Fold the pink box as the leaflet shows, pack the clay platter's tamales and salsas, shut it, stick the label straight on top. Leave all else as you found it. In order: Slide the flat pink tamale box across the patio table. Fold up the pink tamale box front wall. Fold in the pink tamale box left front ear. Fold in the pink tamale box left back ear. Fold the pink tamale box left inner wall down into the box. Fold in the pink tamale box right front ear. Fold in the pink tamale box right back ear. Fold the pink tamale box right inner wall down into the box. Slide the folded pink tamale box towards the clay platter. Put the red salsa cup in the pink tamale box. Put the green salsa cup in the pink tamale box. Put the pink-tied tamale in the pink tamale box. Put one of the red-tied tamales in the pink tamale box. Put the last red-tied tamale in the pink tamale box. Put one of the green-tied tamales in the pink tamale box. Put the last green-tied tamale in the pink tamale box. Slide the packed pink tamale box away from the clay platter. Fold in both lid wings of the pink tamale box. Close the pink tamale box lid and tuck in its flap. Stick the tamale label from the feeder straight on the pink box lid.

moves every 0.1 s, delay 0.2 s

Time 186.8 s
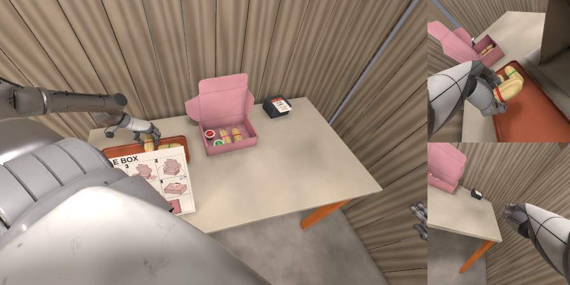C552 R629636272505594534515466593036t530605601i529652609m505662615r481657605e589630159 L429675388500600499403500477039t514477634i525422636m506422635r488423631e381564329 E539552

L549488513t500485497
L549488514501499500500t500485497
L549491513t500485497
L550492513t500485497
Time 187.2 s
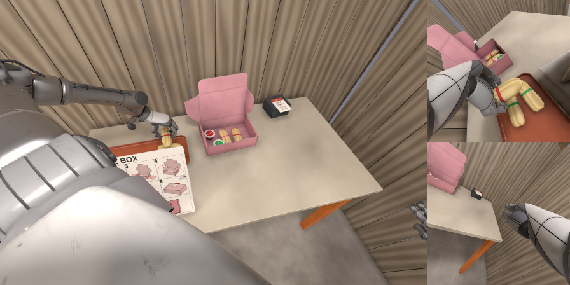C552 R629636272505594534515466593036t530605601i529652609m505662615r481657605e589630158 L448670395500600499403499475039t514477634i525422636m506422635r488423631e388562338 E539552

L550493512500499499500t500485497
L550494511t500485497
L550496511501499500500t500485497
L550498511t500485497
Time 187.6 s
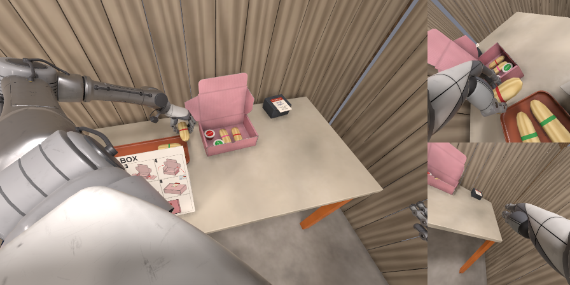C552 R629636272505594534515466593036t531605601i529652609m505662615r481657605e589630158 L469667401500600498403499474039t514477634i525422636m506422635r488423631e396568345 E539552

L550499512501499500500t500485497
L549499512t500485497
L542507509501499499500t500485497
L528519505t500485497e527523507
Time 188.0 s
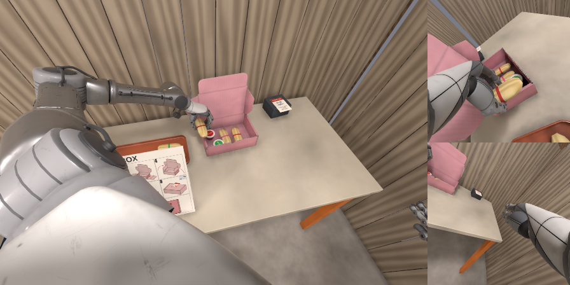C552 R629636271505594534515466593036t530605601i529652609m505662615r481657605e589630158 L490667406499600499404499473039t514477634i525422636m506422635r488423631e408578351 E539552

L513522501t500485497r501502499
L504512500t500485497
Lt499485497
Lt499485497r500502500
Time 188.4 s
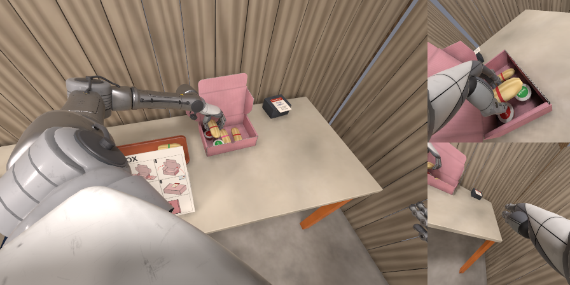C552 R629636271505594534515466593036t530605601i529652609m505662615r481657605e588630158 L500674408500600499404500473039t514477634i525422636m506422635r489423631e415585353 E539552

Lt499485497
L499506499t499485497
L498518499t499485497
L497526499t499485497
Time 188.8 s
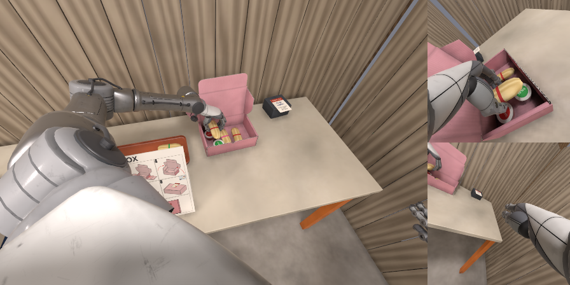C552 R629636271505594534515466593036t530605601i529652609m505662615r481657605e589630158 L500675409500600499404500473039t514477634i525422636m507422635r489422631e416586353 E539552

L498524499t499485497
L499518499t499485497
L499514499t499485497
L499510499t500493499i500504499m500502500r500501500
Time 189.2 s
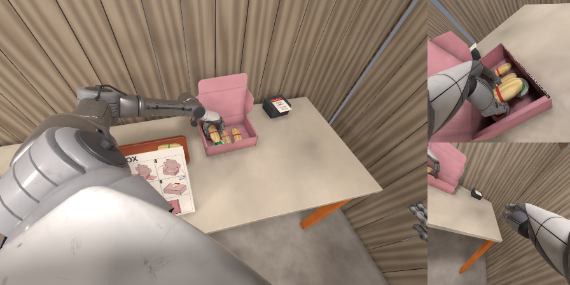C552 R629636271505594534515466593036t530605601i529652609m505662615r481657605e589630158 L499685409500600499404500473039t514477634i525422636m507422635r489422631e419592351 E539552

Lt500501500i500501500m500501500r500501500
L500500498i500499500m500499500r500499500
hold
Lt500499500i500498500m500498500r500498500
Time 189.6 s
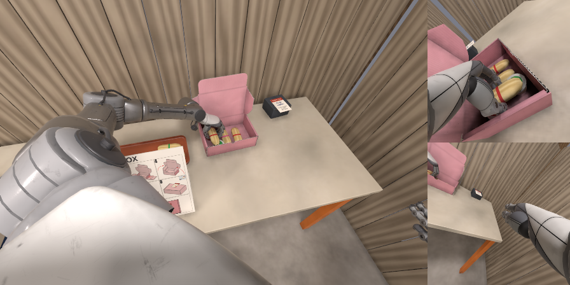C552 R629636271505594534515466593036t530605601i529652609m505662615r481657605e588630158 L499689409500600499404500472041t514479634i525422636m507422635r489422631e420594351 E539552

Lt500501500r500498500
Lt500503500i500497500m500497500r500497500
hold
Lt499503500
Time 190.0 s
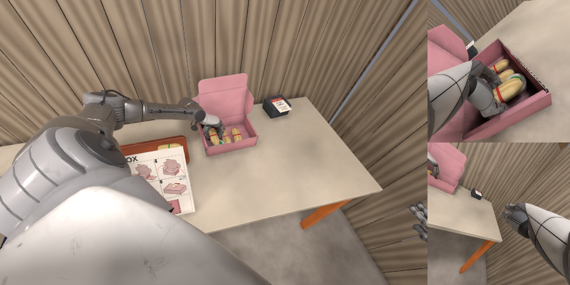C552 R629636271505594534515466593036t530605601i529652609m505662615r481657605e589630158 L499689409500600499404500473044t514480634i525420636m507420635r489420632e420594351 E539552

Lt500503500
hold
Lt500503500
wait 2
L500487499
L499474499
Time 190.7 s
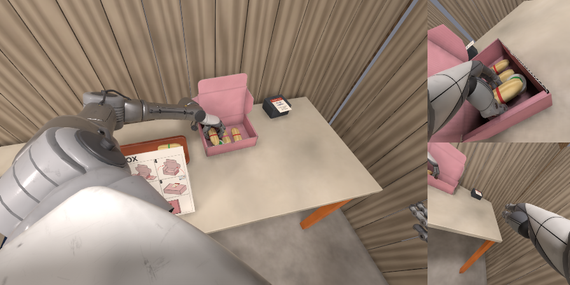C552 R629636271505594534515466593036t531605601i529652609m505662615r481657605e588630158 L499689409500600499404500473048t513482634i525417636m507418635r489418632e420594351 E539552

L498460499500501500500
L496454499500503500500t500499500i500499500m500499500r500498500
L487459498500509500500
L477472497500515500500r500498500
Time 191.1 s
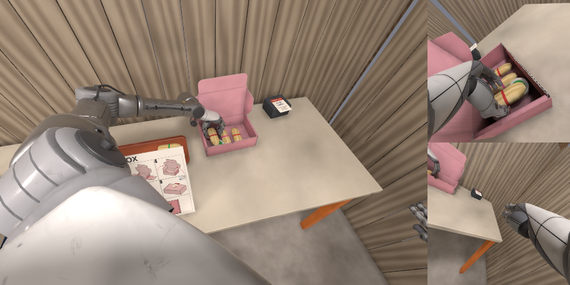C552 R629636271505594534515466593036t530605601i529652609m505662615r481657605e589630158 L499677409500600500404500474050t513484634i525417636m507417635r489418632e415585352 E539552

L472485495499518500500
L470493495499519500500i499499500m500499500r500499500
L470498495499520500500
L470499495499520500500m500499500r500499500
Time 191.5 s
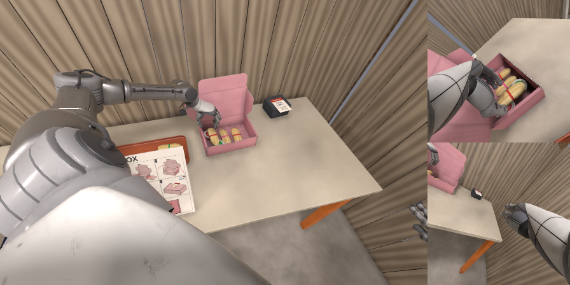C552 R629636271505594534515466593036t530605601i529652609m505662615r481657605e589630158 L488667407500600500400500497050t513483634i525416636m507416635r489416631e409578352 E539552

L471499495499520500500
L470499495499520500500t500501500i500499500m500499500r500499500
L471500495499520500500e503501501
L470501494499520500500e504500503
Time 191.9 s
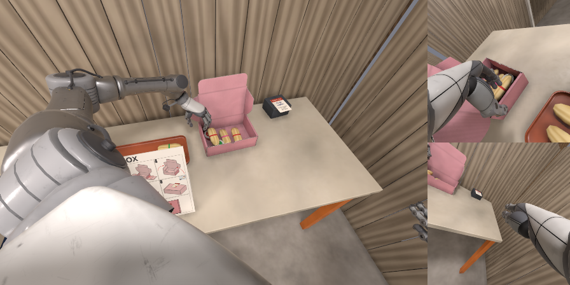C552 R629636271505594534515466593036t530605601i529652609m505662615r481657605e589630158 L477667406500600500402500522051t513483634i524416636m507416635r489415631e408579351 E539552

L471501494500520500500
L471502494500520500500
L471503494499520501500
L471504494499520501500r500499500
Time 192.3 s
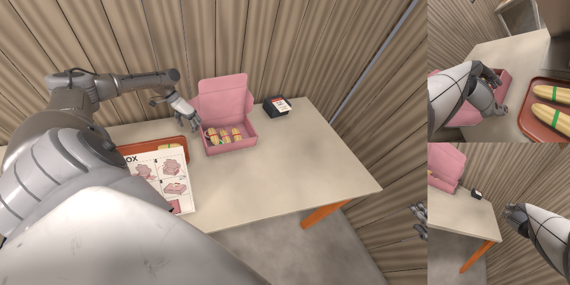C552 R629636271505594534515466593036t530605601i529652609m505662615r481657605e589630158 L465668404501600500413500548052t513483634i524415636m507415635r489415631e408578351 E539552

L472505493500520500500
L472506493500520500500
L472507492500520501500
L472508492500520501500
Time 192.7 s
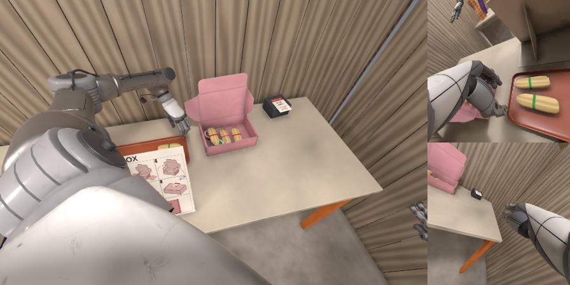C552 R629636271505594534515466593036t530605601i529652609m505662615r481657605e589630158 L453670401501600500430501571052t513483634i524415636m507415635r489414631e409580351 E539552

L473510492500519500500
L473510492499519500500
L473510491499520501500
L475509492500519501500
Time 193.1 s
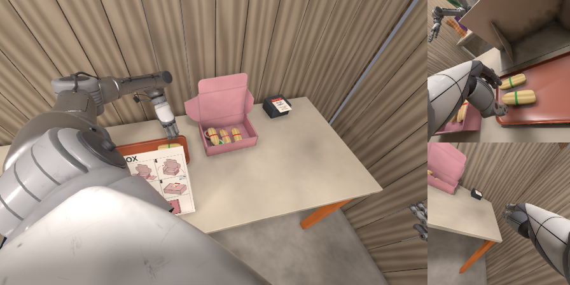C552 R629636271505594534515466593036t530605601i529652609m505662615r481657605e589630158 L441674399501600500452500588052t513483634i524415636m507415635r489414631e411582351 E539552

L484505494500512501500
hold
hold
L501499499
